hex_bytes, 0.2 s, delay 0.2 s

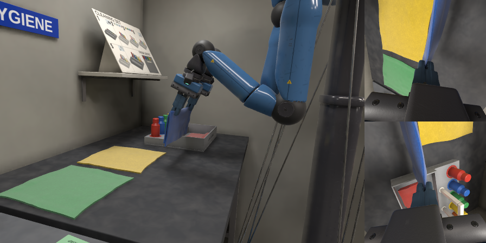R 37 109 1038, -37 92 12, -88 -39 27, 4. L -19 108 861, -38 92 11, 87 40 -28, 4. Base. Camera 312, 1 17 99, 100 -4 0

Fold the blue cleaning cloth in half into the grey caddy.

62A86C8338087FC7FAFFF9D279682E7F87F8804FFF800800800
